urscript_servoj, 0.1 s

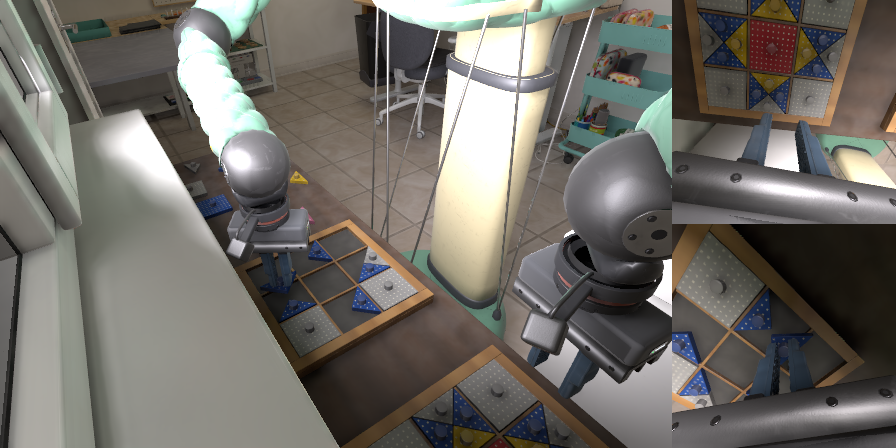R joints 55 1 -94 88 55 -85 27, 552 288 54, 0 -1 -100, 89 -46 0, 11. L joints -15 108 -42 123 68 -32 41, 362 629 131, 0 -1 -100, 0 -100 1, 28. Torso joints 853. Base. Camera 636 751 502, -30 -74 -60, -90 42 -7
servoj([0.9575, 0.0121, -1.6322, 1.5306, 0.9518, -1.4910, 0.4718]) # right
rq_move(228) # right
servoj([-0.2678, 1.8830, -0.7345, 2.1507, 1.1891, -0.5668, 0.7108]) # left
rq_move(189) # left
set_torso([0.853])
set_base([0.000, 0.000, 0.0000])

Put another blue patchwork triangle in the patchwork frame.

servoj([0.9549, 0.0096, -1.6469, 1.5124, 0.9504, -1.4699, 0.4687]) # right
rq_move(255) # right
servoj([-0.2680, 1.8820, -0.7341, 2.1510, 1.1874, -0.5678, 0.7122]) # left
set_base([0.000, 0.000, -0.0001])
